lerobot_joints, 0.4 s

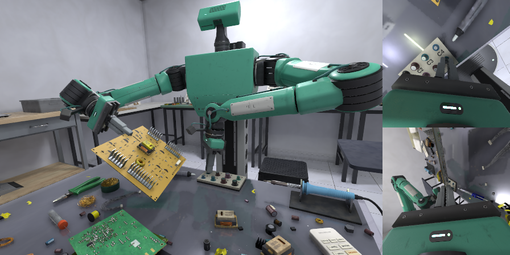R joints 66 48 -63 95 120 -72 29, 593 -142 202, -14 79 -60, 9 -59 -80, 2. L joints 80 30 -105 128 63 -73 47, 399 46 32, 10 -14 -99, -81 -58 0, 8. Torso joints 557. Base. Camera 1018 289 333, -88 -44 -21, -43 90 -5
{"right_j1.pos": 66.0, "right_j2.pos": 47.8, "right_j3.pos": -62.7, "right_j4.pos": 94.7, "right_j5.pos": 120.1, "right_j6.pos": -71.6, "right_j7.pos": 28.9, "right_grip.pos": 2, "left_j1.pos": 80.1, "left_j2.pos": 30.4, "left_j3.pos": -104.9, "left_j4.pos": 127.5, "left_j5.pos": 63.5, "left_j6.pos": -73.0, "left_j7.pos": 47.1, "left_grip.pos": 7, "t1.pos": 556.9, "forward.pos": 0.0, "left.pos": 0.0, "turn_left.pos": 0.0}

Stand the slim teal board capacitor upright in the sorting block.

{"right_j1.pos": 65.7, "right_j2.pos": 47.9, "right_j3.pos": -62.5, "right_j4.pos": 94.8, "right_j5.pos": 120.5, "right_j6.pos": -71.4, "right_j7.pos": 28.5, "right_grip.pos": 0, "left_j1.pos": 81.8, "left_j2.pos": 26.2, "left_j3.pos": -105.5, "left_j4.pos": 123.0, "left_j5.pos": 71.5, "left_j6.pos": -76.7, "left_j7.pos": 45.3, "left_grip.pos": 0, "t1.pos": 557.6, "forward.pos": -0.1, "left.pos": 0.1, "turn_left.pos": 0.0}
